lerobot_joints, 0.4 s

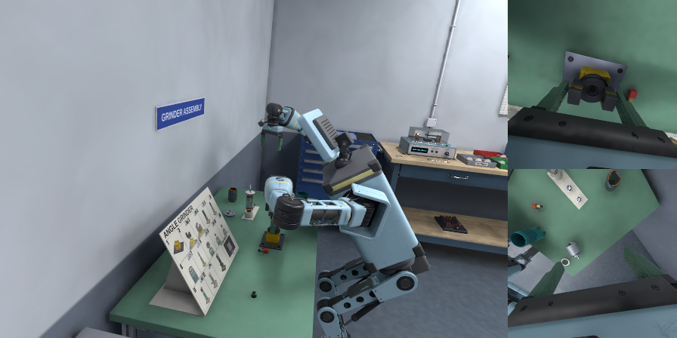R joints 160 44 -93 80 -67 116 -19, 520 -309 331, 0 1 -100, 86 -51 0, 110. L joints 134 42 -94 125 -82 88 -98, 414 155 74, -1 0 -100, 1 100 0, 84. Torso joints 291. Base. Camera 293 1482 755, 17 -94 -30, -98 -19 7
{"right_j1.pos": 159.9, "right_j2.pos": 44.5, "right_j3.pos": -92.7, "right_j4.pos": 79.8, "right_j5.pos": -67.3, "right_j6.pos": 115.5, "right_j7.pos": -19.3, "right_grip.pos": 100, "left_j1.pos": 133.9, "left_j2.pos": 42.5, "left_j3.pos": -93.8, "left_j4.pos": 125.1, "left_j5.pos": -82.3, "left_j6.pos": 88.3, "left_j7.pos": -98.3, "left_grip.pos": 76, "t1.pos": 291.3, "forward.pos": 0.0, "left.pos": 0.0, "turn_left.pos": 0.0}

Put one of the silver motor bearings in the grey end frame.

{"right_j1.pos": 154.9, "right_j2.pos": 44.5, "right_j3.pos": -93.0, "right_j4.pos": 85.8, "right_j5.pos": -68.7, "right_j6.pos": 109.3, "right_j7.pos": -14.9, "right_grip.pos": 50, "left_j1.pos": 138.3, "left_j2.pos": 42.4, "left_j3.pos": -89.5, "left_j4.pos": 122.8, "left_j5.pos": -75.4, "left_j6.pos": 93.1, "left_j7.pos": -97.0, "left_grip.pos": 76, "t1.pos": 291.3, "forward.pos": -0.2, "left.pos": -0.1, "turn_left.pos": 0.0}
